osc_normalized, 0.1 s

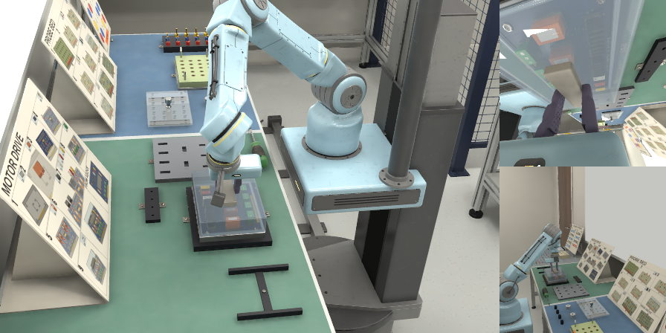R 415 354 82, 0 -31 -95, 100 -1 0, 27. Base. Camera 562 1446 852, -16 -82 -54, -99 16 4

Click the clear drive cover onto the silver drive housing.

[0.000, 0.000, -0.019, 0.000, 0.000, 0.000, 1.00, 0.000, 0.000, 0.000]
